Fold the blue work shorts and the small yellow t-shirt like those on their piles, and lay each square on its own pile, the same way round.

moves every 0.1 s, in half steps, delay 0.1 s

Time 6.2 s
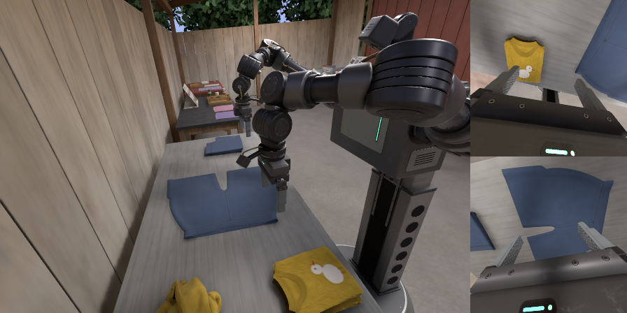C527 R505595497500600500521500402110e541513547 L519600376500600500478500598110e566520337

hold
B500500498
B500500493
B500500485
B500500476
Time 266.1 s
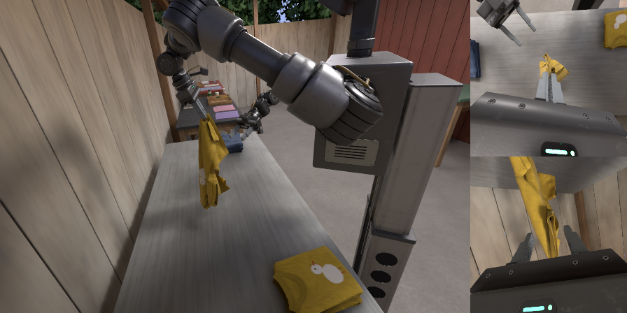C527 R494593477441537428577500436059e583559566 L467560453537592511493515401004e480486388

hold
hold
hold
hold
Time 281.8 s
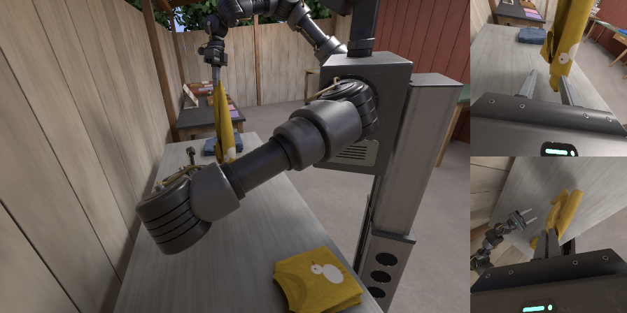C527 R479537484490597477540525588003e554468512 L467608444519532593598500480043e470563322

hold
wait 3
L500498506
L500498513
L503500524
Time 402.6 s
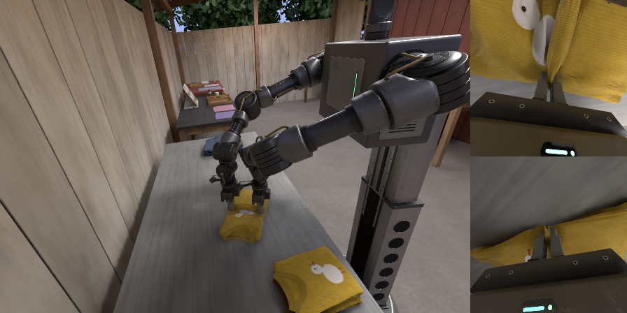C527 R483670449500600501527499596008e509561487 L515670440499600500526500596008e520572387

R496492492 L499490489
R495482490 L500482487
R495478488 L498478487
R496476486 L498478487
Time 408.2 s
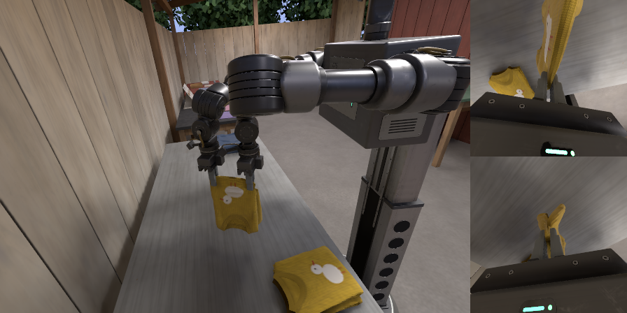C527 R473613419500600500533500594008e509526465 L505613408500600500534500594008e509519352

R495498517500518500500e493496517 L486498498500518500500
R492496518500518500500 L484498499500518500500
R492498518500518500500 L482500498497520501500
R490500520500520500500 L479498500497522501500
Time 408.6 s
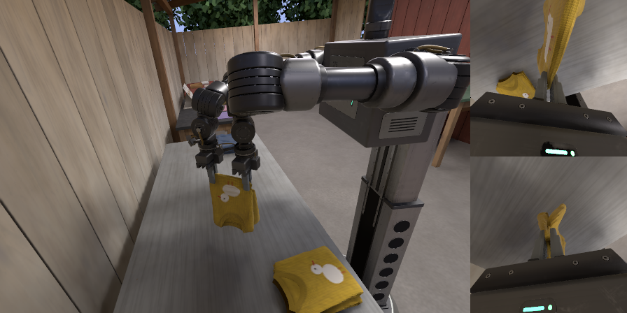C527 R471613423500600500544500590008e508525468 L502613407500600500545500589008e509518352

R489498522497522501500 L477496499500522500500
R489498522497524501500 L475496499500522500500
R487496521497524501500e495492523 L471498497497522501500
R485496520499524502500e494488519 L469498499497524503500
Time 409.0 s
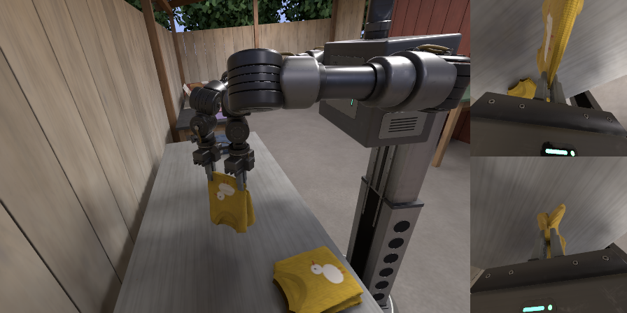C527 R469612427499600498558502581008e506525473 L497612407499600499559501581007e509517354

R485496520499524502500 L466496500497526503500
R483496520497526501500 L463494499497526503500
R485500520497526501500 L463498499497524501500
R483498520497526503500 L460498500499526504500
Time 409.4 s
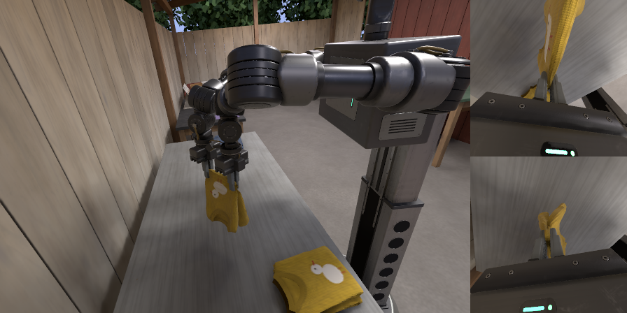C527 R466612431498600498572503570008e505524477 L490612407497600497572504569007e509516357

R481498519497526503500 L458498501499526504500
R482496517497526503500 L456498501496526505500
R479496519498526506500 L454496500496526505500e500490521
R479498519498526506500 L454496500498528506500e500490521
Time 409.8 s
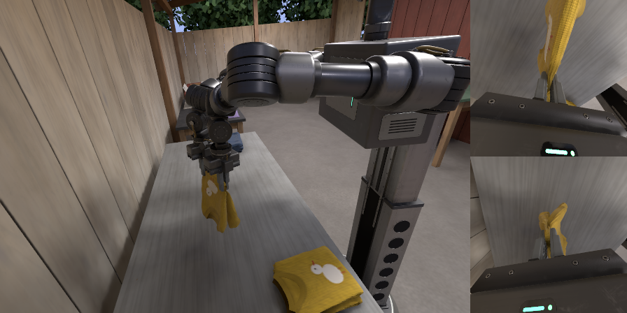C527 R462611435495600496584506555008e505525481 L481612407495600497584506554007e509516360

R481498515496526505500 L453496502498526506500e500492521
R479496514496526505500 L451498501498526506500e499496523
R479496514498526506500 L451498503498526506500
R477498514498526506500 L451498503498526508500
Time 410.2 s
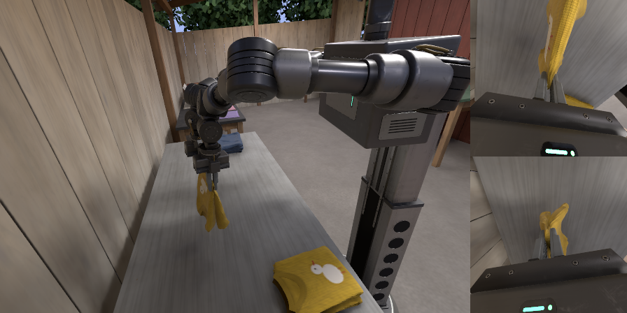C527 R458611439490599495592511538008e504526485 L470611407491599497592510537007e509514365

R477498512498526506500 L451498503498526508500
R478496510498524506500 L451496503498524508500
R479496508500524508500 L451496503498524506500
R479498508500524508500 L452498506500522506500
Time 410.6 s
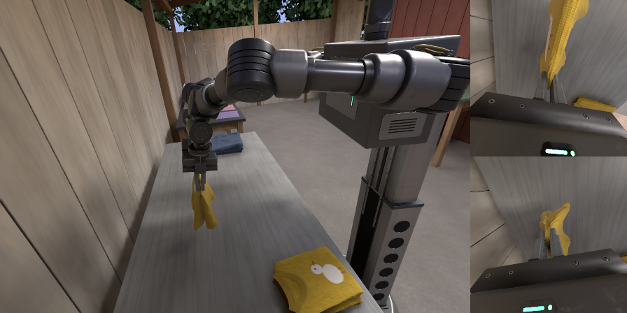C527 R453610441486599496597515520008e504527485 L460610408485599497597515519007e508515370

R479498508500522506500 L452498506500522508500
R479498508500520506500 L455498505500522508500e499514516
R481498507500520506500 L457496503500520508500e498518512
R482498505500520506500 L460498506500518506500
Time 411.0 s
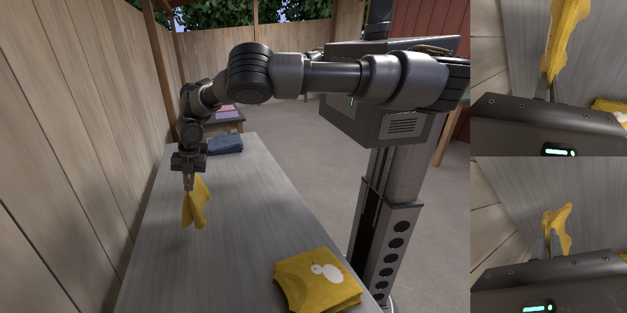C527 R448610443480598499598520504008e504528484 L450610409481598500598519503007e508517374

R482498505500518506500 L463498505500518506500
R484498503500516506500 L463498505500518506500e498520512
R484496503500514506500 L465498506500516506500
R485498502500514506500 L469500505500512506500
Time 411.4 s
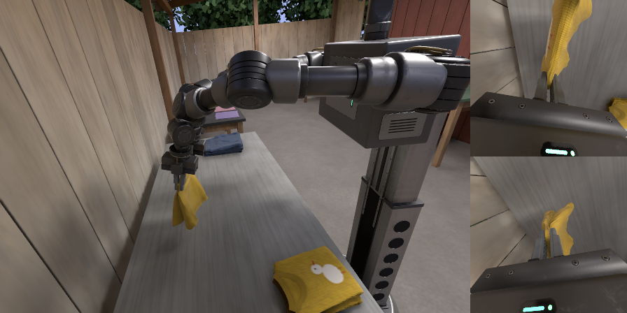C527 R444610444476597502597524491007e504528482 L441610410476597503597524490007e508521378

R487498502501512504500 L474498502500512506500
R489498503501510504500 L478498504501510504500
R493498502501506503500 L487498502501506503500
hold
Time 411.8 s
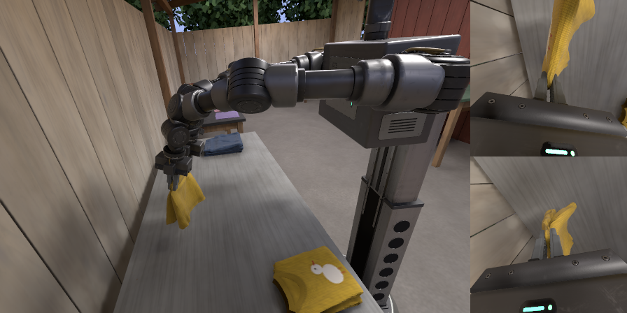C527 R441609444473596505595527483007e505529479 L435610411473596505595527482007e508524381

hold
hold
B499500500
B493500500
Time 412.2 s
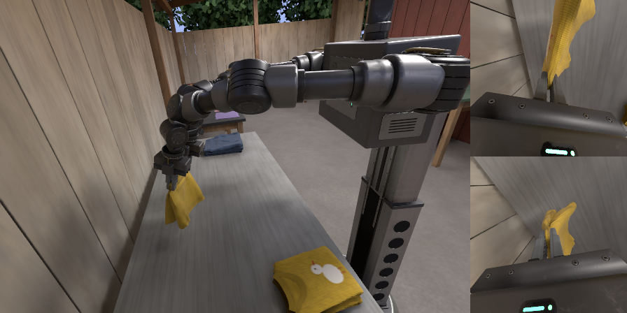C527 R441610444473596505594528482007e505529478 L435610411473596506594528482007e508524381

B482500500
B468500501
B456500502
B447500502
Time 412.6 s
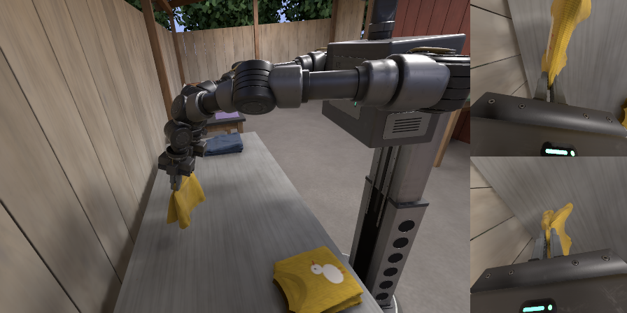C527 R446611445474596505595527482007e513529479 L440611412474596506595527481007e515524382

R521488500 B441500501
L520490498499502502500 B438500501
B436500501
L502502501 B439500500
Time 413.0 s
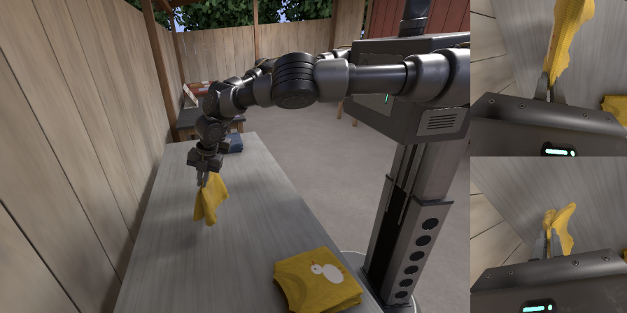C527 R472609446473596505594528482007e536528481 L466609412473596506594528481007e539523381

B446500500
B455500500
B467500500
B479500500
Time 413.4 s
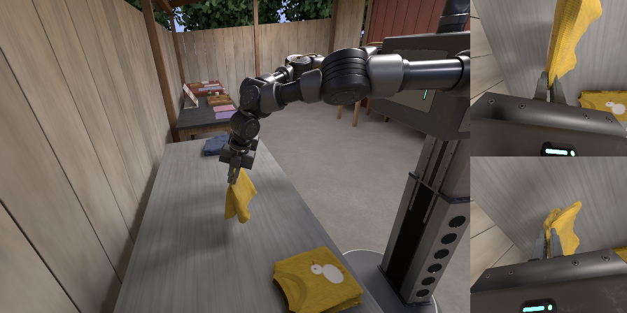C527 R497609446473596505594528482007e560529480 L490609413473596506594528481007e563524383

B491500501
B499500509
B501500522
R493506496 L493506496 B500500538
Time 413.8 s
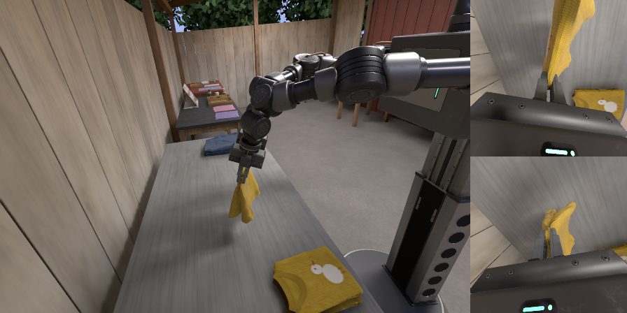C527 R502609445472596505595528483007e565529479 L496609411473596505594528482007e569524382

L502500492500500500500 B500500552
R509494490 L509494490 B500500562
B500500570
L501498496 B500500572
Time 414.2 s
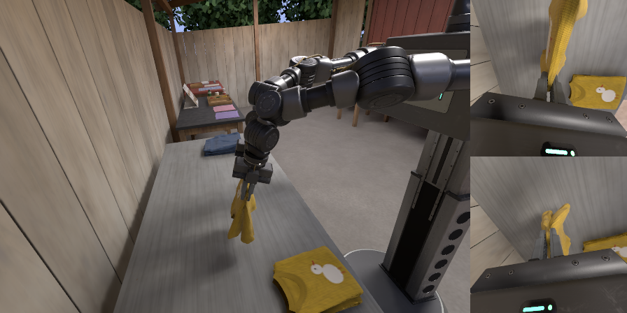C527 R502610419473596501596527497007e560529462 L501610385473596501596527496007e578524367

R497500501 B500500570
B500500565
R499498502 B500500555
L503498503 B499500542
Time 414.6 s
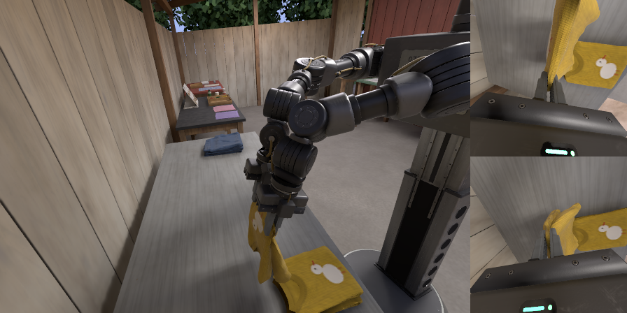C527 R509610382473596495595527517007e558529436 L515610349473596496595527516007e595524347

R501498504 L501498504 B499500529
L498498506 B500500513
R495500509 L495500509
hold
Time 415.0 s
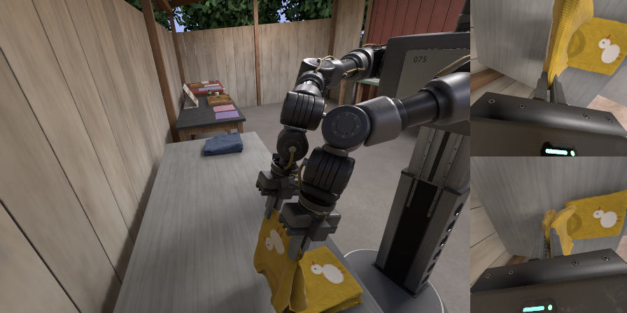C527 R516609367473596493593528526007e558529425 L525609334473596493593528524007e603524340

hold
hold
hold
L503498497
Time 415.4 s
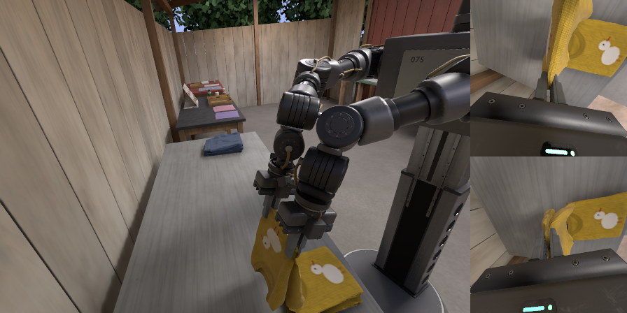C527 R514610368474596493593527525007e558529426 L524610335474596493593527524007e603524341

hold
hold
hold
hold
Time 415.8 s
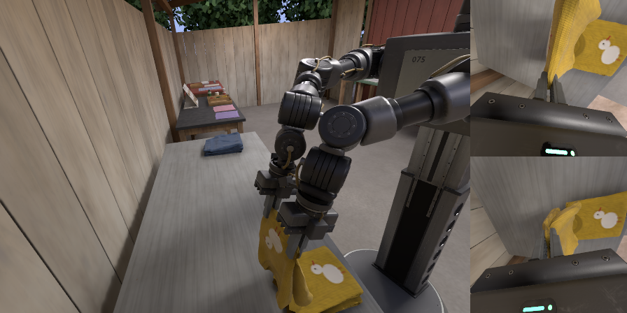C527 R515609368473596493593528525007e558529426 L524610335474596493593527524007e603524341

hold
hold
hold
hold
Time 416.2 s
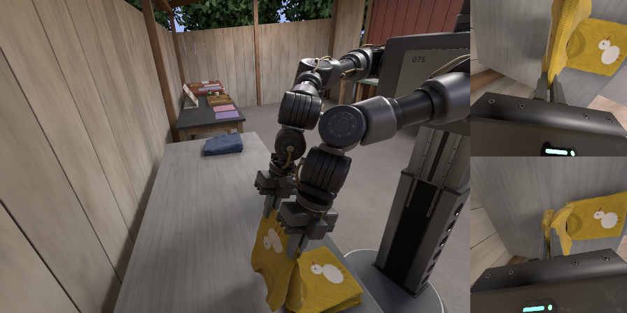C527 R515609368473596493593528525007e558529426 L524609335473596493593527524007e603524341

hold
hold
hold
hold
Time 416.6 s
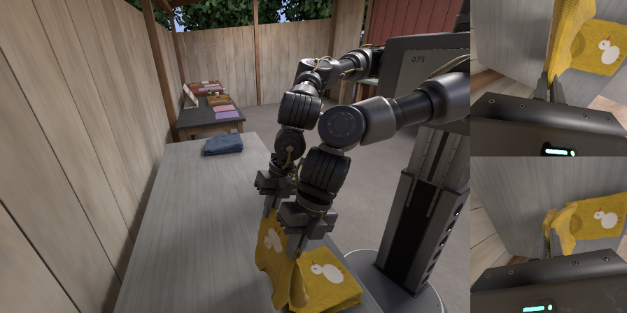C527 R515609368473596493593528525007e558529426 L524610335474596493593527524007e603524341

hold
hold
hold
hold
